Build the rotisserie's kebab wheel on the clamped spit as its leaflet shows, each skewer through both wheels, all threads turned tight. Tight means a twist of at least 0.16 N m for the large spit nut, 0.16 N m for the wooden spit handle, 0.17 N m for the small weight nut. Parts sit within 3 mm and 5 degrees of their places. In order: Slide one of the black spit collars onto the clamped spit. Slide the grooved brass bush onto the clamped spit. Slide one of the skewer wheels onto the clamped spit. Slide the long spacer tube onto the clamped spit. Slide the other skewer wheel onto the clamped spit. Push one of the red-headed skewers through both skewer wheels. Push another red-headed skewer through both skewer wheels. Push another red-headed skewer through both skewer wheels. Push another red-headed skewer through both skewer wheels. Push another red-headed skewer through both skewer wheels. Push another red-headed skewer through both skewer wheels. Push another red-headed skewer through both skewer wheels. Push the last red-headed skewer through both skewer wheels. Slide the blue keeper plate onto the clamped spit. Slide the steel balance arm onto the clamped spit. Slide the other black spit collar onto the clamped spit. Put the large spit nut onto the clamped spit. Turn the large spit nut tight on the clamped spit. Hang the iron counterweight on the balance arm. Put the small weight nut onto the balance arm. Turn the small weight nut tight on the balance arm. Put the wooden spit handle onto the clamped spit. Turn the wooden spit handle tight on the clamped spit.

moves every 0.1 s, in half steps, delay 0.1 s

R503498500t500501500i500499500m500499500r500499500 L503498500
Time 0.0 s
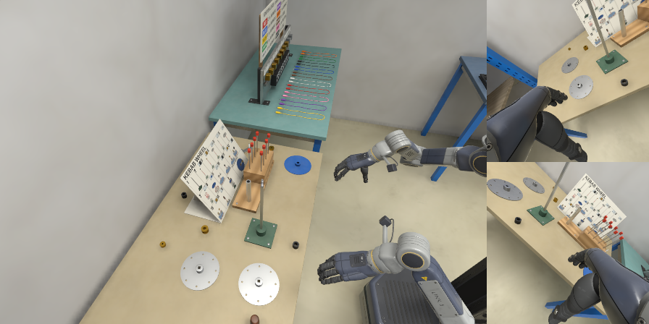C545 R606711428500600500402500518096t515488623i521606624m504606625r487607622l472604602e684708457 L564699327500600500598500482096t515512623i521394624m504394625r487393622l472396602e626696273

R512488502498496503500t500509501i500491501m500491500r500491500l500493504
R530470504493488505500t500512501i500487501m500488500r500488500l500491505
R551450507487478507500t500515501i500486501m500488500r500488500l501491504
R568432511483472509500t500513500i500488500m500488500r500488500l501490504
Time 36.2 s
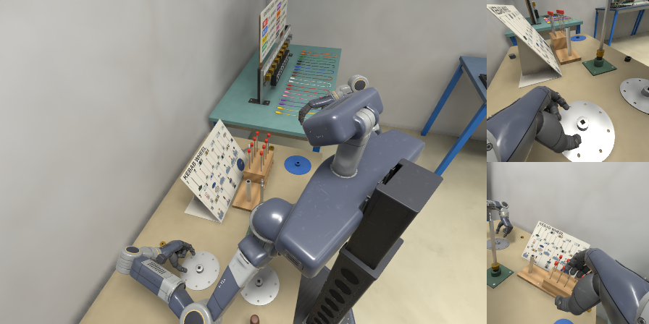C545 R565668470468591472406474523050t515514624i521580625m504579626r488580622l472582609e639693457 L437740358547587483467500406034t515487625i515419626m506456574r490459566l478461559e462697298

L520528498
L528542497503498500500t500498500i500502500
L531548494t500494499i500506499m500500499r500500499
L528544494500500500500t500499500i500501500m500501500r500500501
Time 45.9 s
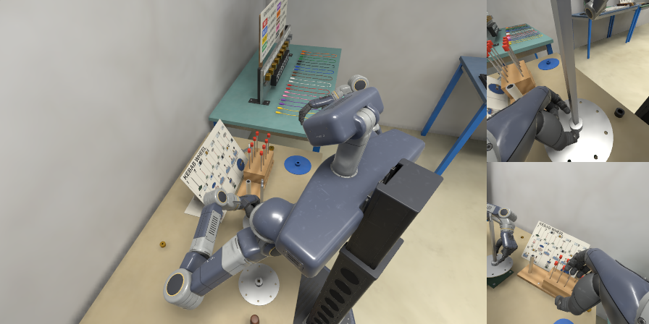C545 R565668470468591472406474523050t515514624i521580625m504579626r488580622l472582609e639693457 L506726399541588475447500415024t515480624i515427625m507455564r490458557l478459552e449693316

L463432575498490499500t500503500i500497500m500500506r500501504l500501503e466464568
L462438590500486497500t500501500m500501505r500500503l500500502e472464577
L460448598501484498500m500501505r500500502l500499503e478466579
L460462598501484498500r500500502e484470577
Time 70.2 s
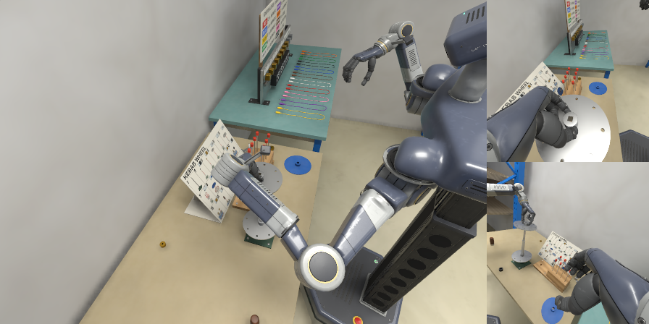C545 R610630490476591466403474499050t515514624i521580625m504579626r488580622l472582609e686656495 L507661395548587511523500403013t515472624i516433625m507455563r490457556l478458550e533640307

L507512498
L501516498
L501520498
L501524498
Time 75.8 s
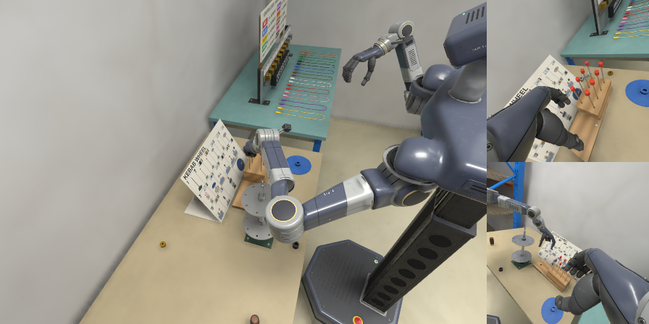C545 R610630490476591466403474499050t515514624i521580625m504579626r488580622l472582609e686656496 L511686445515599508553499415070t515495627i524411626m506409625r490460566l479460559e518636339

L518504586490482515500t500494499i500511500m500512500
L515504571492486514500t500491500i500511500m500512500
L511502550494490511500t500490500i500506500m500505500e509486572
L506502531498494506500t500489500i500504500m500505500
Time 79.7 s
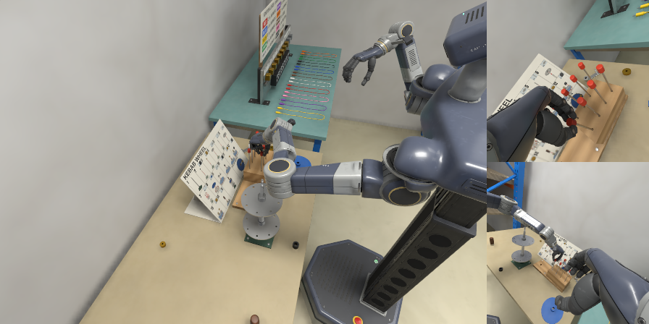C545 R610630490476591466403474499050t515514624i521580625m504579626r488580622l472582609e686656496 L514704469500600500565500424010t515470624i524447626m506444625r490460566l479461559e521639371

L501490498t501487496i499505498r500500497
L502476497i498506498r500500497l501499498
L501456496i498507497m500507497r500500497l501500498
L501436496r500500497l500500498e493464499
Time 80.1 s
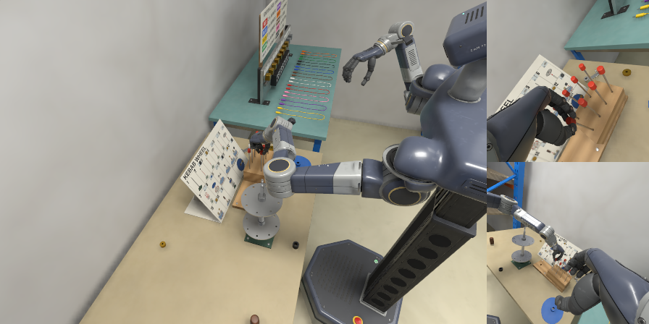C545 R610630490476591465403474499050t515514624i521580625m504579626r488580622l472582609e686656496 L514700469500600500565500424008t515467624i524446625m506443625r490460562l479460556e520637370

L500416497e493454499
L499404494t501487496r500499497l500500498e494454498
L492404478500508500500l500499498e490452477
L482410452500520500500t501486496l500499498
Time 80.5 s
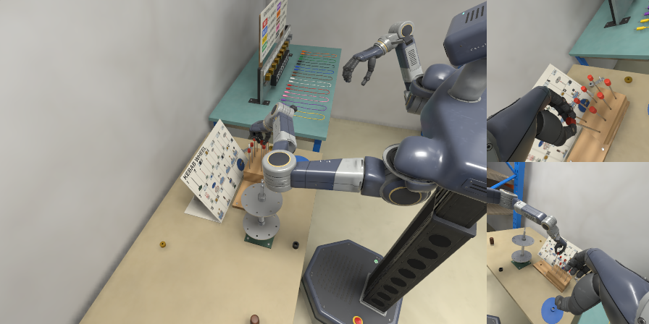C545 R610630490476591465403474499050t515514624i521580625m504579626r488580622l472582609e686656495 L514684469500600500565500424008t515467624i523446625m507443625r490460559l479460554e519630370

L472416429498530499500m499507497r499499498l500499498
L466424417500536497500
L464428410501540498500
Re500500500 L463430409500540500500r500498499l500499499e503492416
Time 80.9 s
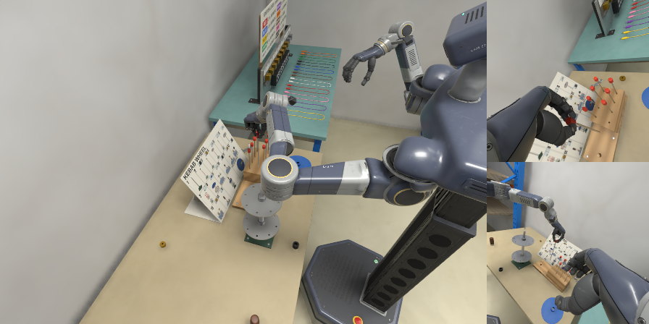C545 R610630490476591465403474499050t515514624i521580625m504579626r488580622l472582609e686656496 L508666456500600500548500412007t515467624i524446625m506443625r490459557l478459551e516623354

Re500500500 L464430410500540500500e506490428
Re500500500 L464430410498540499500e509496441
L464432410498542499500e509496456
L466432409501542498500e509496466
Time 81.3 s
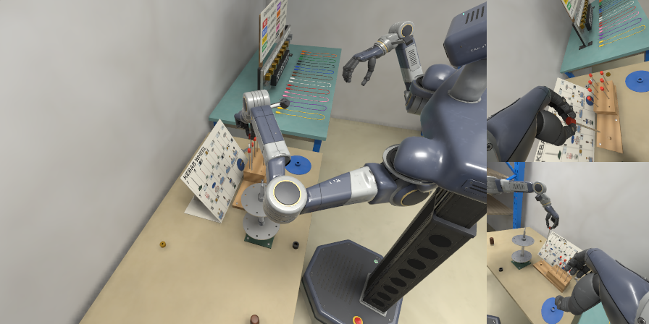C545 R610630490476591465403474499050t515514624i521580625m504579626r488580622l472582609e686656495 L500651436500600500520500402007t515467624i523446625m506443625r490457556l478458551e517622337

L469436404501542498500e507490472
L474442398498544499500e508486473
L491458393498546499500
L512484389498546499500
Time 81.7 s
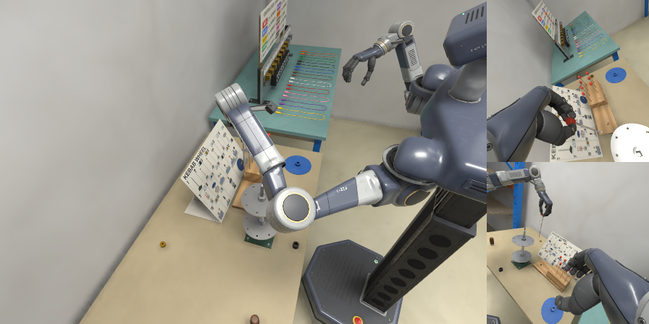C545 R610630490476591466403474499050t515514624i521580625m504579626r488580622l472582609e686656495 L493636416500600500488500401007t515467624i523446625m506443625r490457556l478458550e519619329

L525504395498542499500
L534518409498536499500e520524452
L536524426498530499500e522516453
L531522442498522499500e520508462
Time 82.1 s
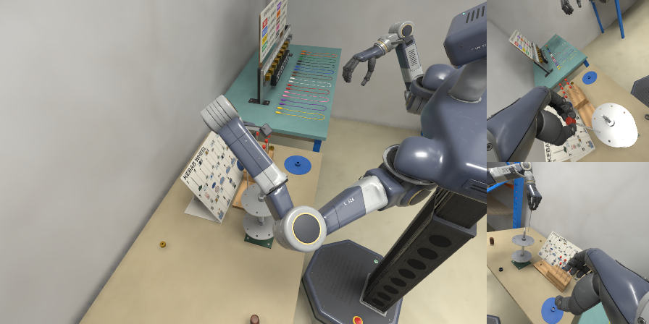C545 R610630490476591466403474499050t515514624i521580625m504579626r488580622l472582609e686656495 L498636394499600500458500409007t515467624i523446625m506443625r490457556l478458550e523623319

L524516457498516499500e516492467
L518512468498514499500e517480472
L513508477498510499500e512486482
Le503498492
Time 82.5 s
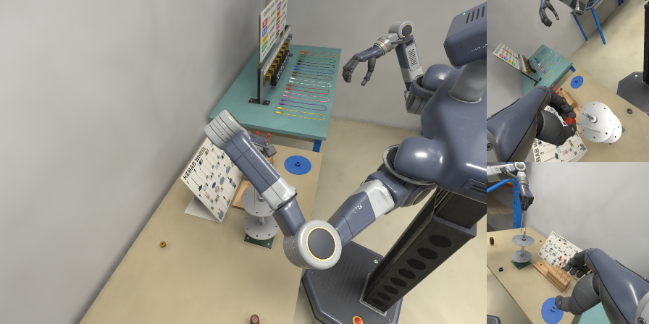C545 R610630490476591465403474499050t515514624i521580625m504579626r488580622l472582609e686656495 L503640384500600500445500417007t515467624i523446625m506443625r490457556l478458550e528622311

L502500497
L501500498
hold
hold
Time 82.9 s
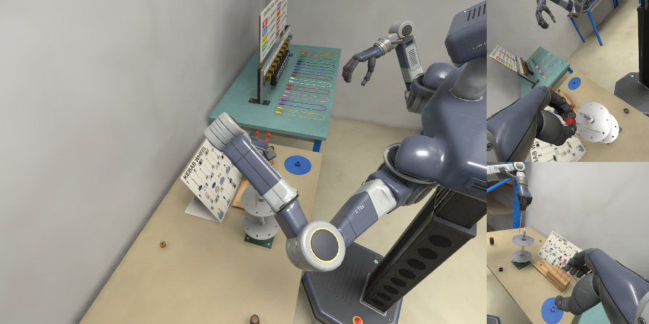C545 R610630490476591466403474499050t515514624i521580625m504579626r488580622l472582609e686656495 L503640382500600499443500418007t515467624i523446625m506443625r490457556l478458550e528622310

hold
L503500500
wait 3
L504500498
L504504495503500500500
L505508494
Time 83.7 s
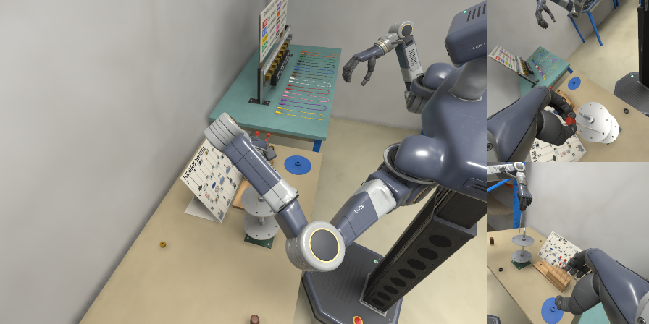C545 R610630490476591466403474499050t515514624i521580625m504579626r488580622l472582609e686656495 L504640382500600499443499417007t515467624i523446625m506443625r490457556l478458550e528622310

L503510492502500501500
L503510492502500501500
L505508494
L504508495502500501500
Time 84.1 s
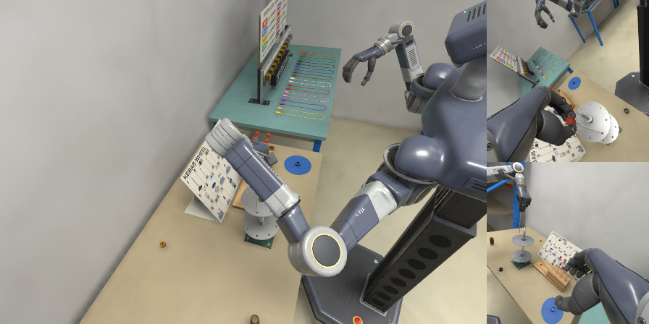C545 R610630490476591466403474499050t515514624i521580625m504579626r488580622l472582609e686656495 L504643381500600501444501417007t515467624i523446625m506443625r490457556l478458551e530625308

L504508495
L504510495503500500500
L502510497
L501510498
